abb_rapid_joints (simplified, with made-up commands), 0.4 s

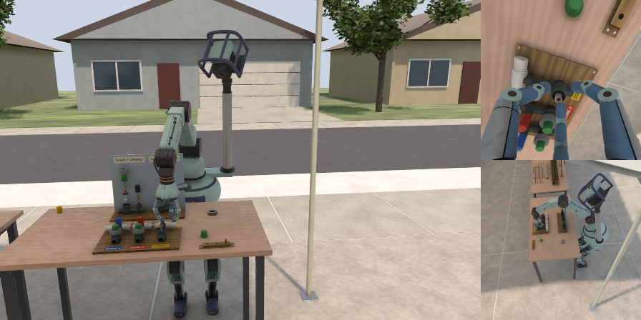R joints 7 35 76 2 58 4, 566 -75 105, 0 0 -100, 98 -20 0, 38, tips 0 -27 146, 24 14 147, -23 14 146. Torso joints 160. Base. Camera 2027 84 685, -97 9 -23, 10 100 -1
MoveAbsJ [7.3,35.1,76.1,1.5,57.7,3.6], v10, fine, tool0;
g_MoveTo 38.0;
Set_thumb [0.0,-26.9,146.5];
Set_index [23.7,13.7,146.7];
Set_middle [-23.0,13.6,146.3];
Set_torso [159.7];
Set_base [0.0,0.0,0.0];

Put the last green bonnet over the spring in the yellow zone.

MoveAbsJ [-1.8,34.1,81.9,-0.5,52.9,13.6], v300, fine, tool0;
g_MoveTo 38.6;
Set_thumb [0.0,-27.2,146.3];
Set_index [23.3,13.6,146.8];
Set_middle [-23.6,14.1,146.4];
Set_base [-0.1,0.1,0.0];
